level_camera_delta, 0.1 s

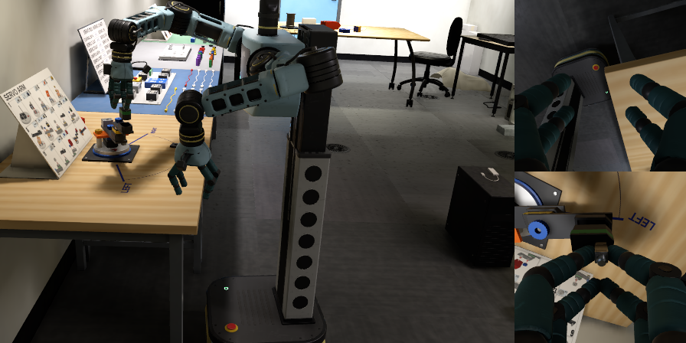R -403 439 1598, -7 100 -4, 48 0 -88, 6, tips 19 -10 131, 19 12 131, -19 5 130, -19 -5 130. L -127 539 1214, 4 98 18, -98 0 22, 54, tips 19 35 131, 19 -35 131, -19 -35 131, -19 35 131. Base. Camera 674, 2 37 93, 100 -6 0

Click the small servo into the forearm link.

R499505500499500500494t500515493i500477487m500482489r500518489 L500500500t500499500i500500500m500500500r500500500 B500500500
